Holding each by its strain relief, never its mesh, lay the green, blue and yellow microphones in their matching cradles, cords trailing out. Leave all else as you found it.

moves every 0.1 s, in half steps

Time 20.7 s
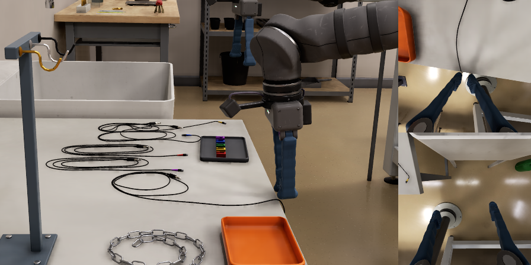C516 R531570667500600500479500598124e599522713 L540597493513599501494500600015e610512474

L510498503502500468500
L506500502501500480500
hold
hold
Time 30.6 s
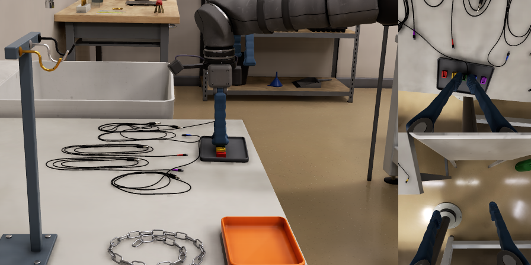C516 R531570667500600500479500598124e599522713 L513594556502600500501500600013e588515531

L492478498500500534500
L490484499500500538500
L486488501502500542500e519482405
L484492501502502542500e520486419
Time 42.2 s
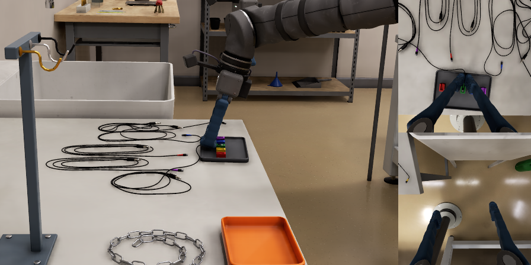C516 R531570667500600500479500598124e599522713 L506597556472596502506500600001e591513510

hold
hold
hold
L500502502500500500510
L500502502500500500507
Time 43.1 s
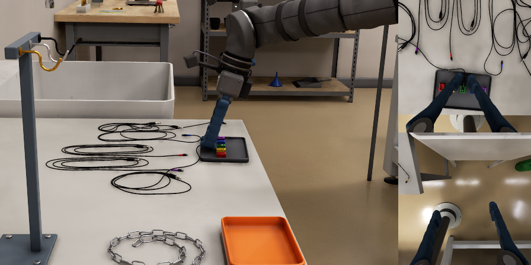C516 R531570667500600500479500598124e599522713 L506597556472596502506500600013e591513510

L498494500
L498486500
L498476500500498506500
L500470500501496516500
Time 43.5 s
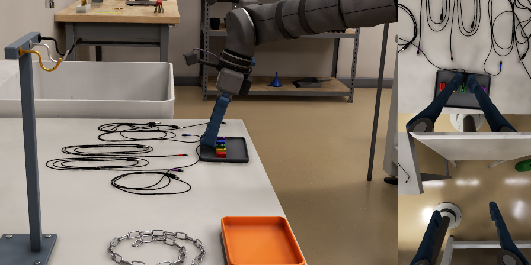C516 R531570667500600500479500598124e599522713 L506595556471596502506500600013e591512509

L502468498501492524500
L504468498500492530500
L504476500501494526500
Le507484476
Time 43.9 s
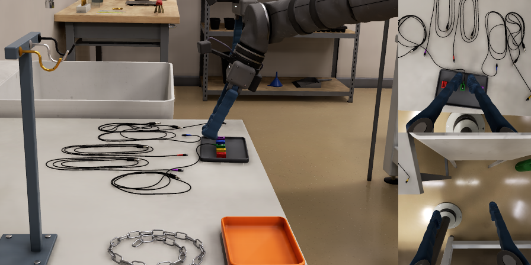C516 R531570667500600500479500598124e599522713 L507590556458591500502501600013e593508502

hold
hold
hold
hold
L491502516500498502487
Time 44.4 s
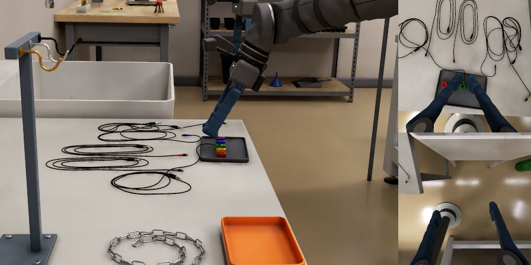C516 R531570667500600500479500598124e599522713 L507589556455589500501500600013e594507500

L480504533
L465508558502498504500
L454510576500496506500
L447512587500496508500
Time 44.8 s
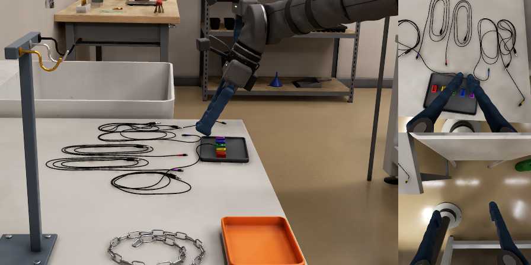C516 R531570667500600500479500598124e599522713 L502590564454589500500500600000e591509509

L447514589500496508500
L458524568
L474532541
L487534517500498504500
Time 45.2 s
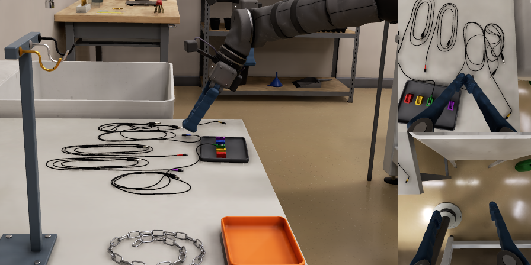C516 R531570667500600500479500598124e599522713 L495594576451587499498500600000e589514525

L496532506
L500522502
hold
L500504500
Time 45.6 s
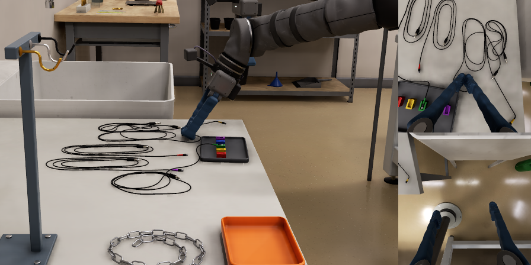C516 R531570667500600500479500598124e599522713 L494598576450587499498500600000e589517527

hold
hold
L514502509e498490494
L527502515
L543502520
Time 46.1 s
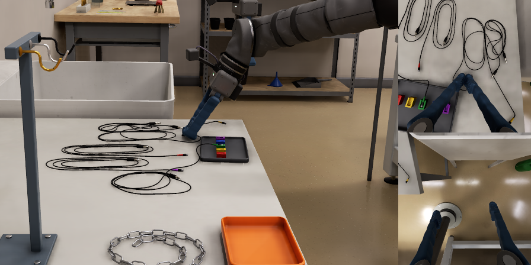C516 R531570667500600500479500598124e599522713 L496598577450586499497500600000e589516526

L551502517
L556502511
L556502507
L556502507
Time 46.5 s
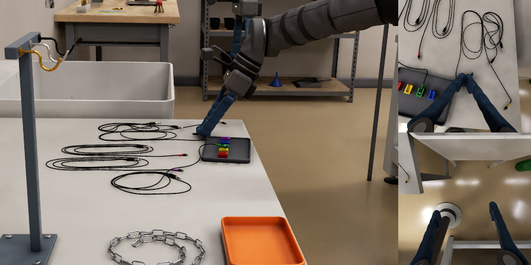C516 R531570667500600500479500598124e599522713 L504598580450586499498500600000e589514521

L556502505
L556502505
L556502503e503484476
L554502505
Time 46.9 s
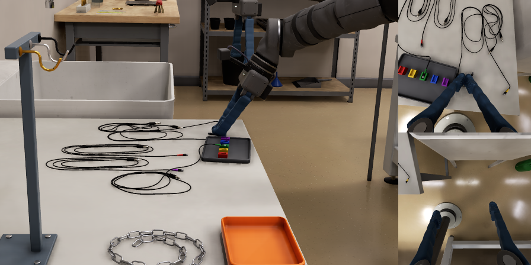C516 R531570667500600500479500598124e599522713 L513598580450586499498500600000e590512516

L550502505
L536502502
L520500501500500500515
L508496500
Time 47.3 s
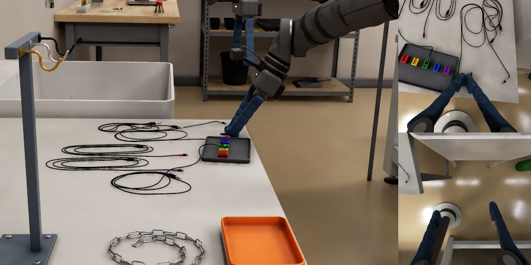C516 R531570667500600500479500598124e599522713 L520598581450587499498500600000e590510514

L502490500
L500472500
L498458500
L498464500
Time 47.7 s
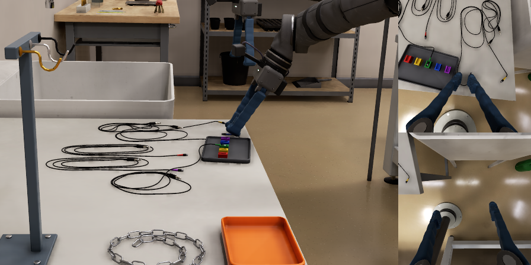C516 R531570667500600500479500598124e599522713 L520594581450586499498500600015e590508513

L500478500
L500492500
hold
hold
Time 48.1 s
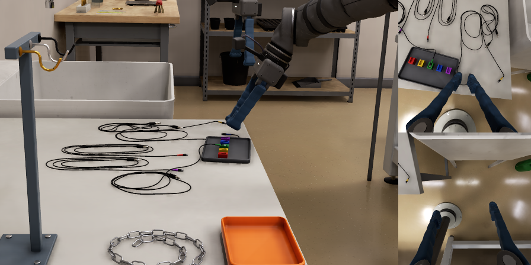C516 R531570667500600500479500598124e599522713 L520592581450586499498500600015e590507512

hold
hold
hold
R497506478500482502460 L503486488501500490500
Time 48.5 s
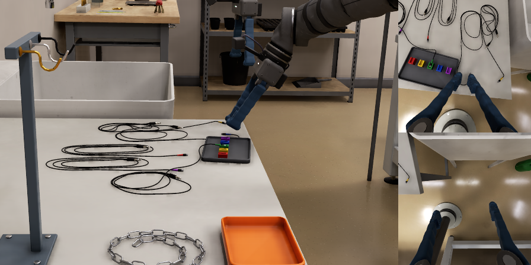C516 R531570667500600500479500598124e599522713 L520592581450586499498500600015e590507512

R494512454498464504460 L505470472501500480500
R490518429498446504460 L509456446501500474500
R488520415498436506500 L514452425502500470500
R489522409498430506500 L519462401501500478500
